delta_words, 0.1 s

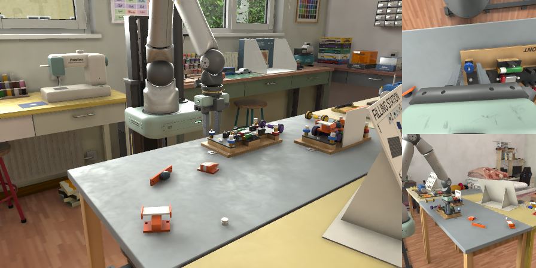R 36 315 1006, 0 100 0, 80 0 60, 34. Camera 373, 0 31 95, 100 0 0

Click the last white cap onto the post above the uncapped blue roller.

R right 1 up 18 near 11 tipnear 1
